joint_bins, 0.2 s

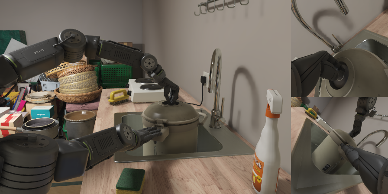R joints 74 -18 -97 51 -130 17 -148, 526 328 19, 21 39 -89, 42 79 45, 27, tips 46 87 63, 22 123 79, 3 131 83, -15 124 80, -33 104 71. L joints -56 132 22 55 131 -35 4, 635 530 132, 1 0 -100, -97 -26 -1, 0, tips 12 -35 104, 17 -42 105, 3 -40 104, -10 -42 102, -23 -44 92. Torso joints 730. Camera 558 -458 414, -3 97 -25, 100 3 0

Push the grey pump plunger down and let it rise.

129 126 126 125 133 126 125 37 128 128 128 128 127 129 128 127 129 128 129 127 128 128 128 124 128 130 125 129 128 126 0 129 120 124 128 132 126 129 131 126 128 128 128 128 128 128 128
